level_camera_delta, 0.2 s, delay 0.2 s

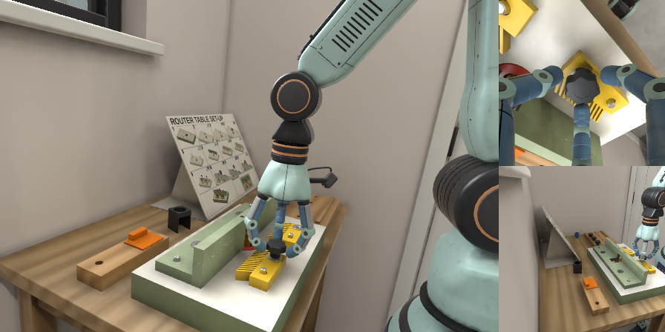R 74 247 477, 0 100 -1, -16 -1 -99, 42, tips 0 -29 147, 25 14 147, -25 14 147. Base. Camera 312, 2 23 97, 99 -10 0

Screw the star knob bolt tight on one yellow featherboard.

R500500500501390501499i500500500m500500500
